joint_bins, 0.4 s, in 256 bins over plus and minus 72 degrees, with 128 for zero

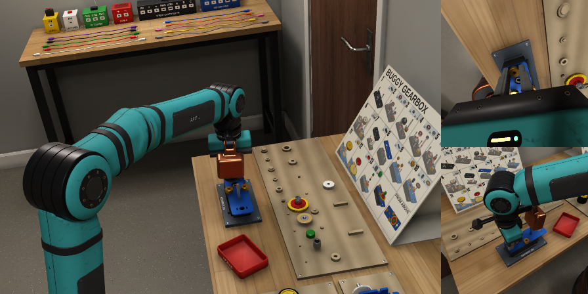R joints 8 7 100 0 73 149, 714 -89 64, 0 0 -100, 40 -92 0, 20. Camera -427 -597 928, 77 36 -53, 37 -93 -10

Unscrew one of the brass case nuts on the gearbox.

128 128 128 128 128 46 0
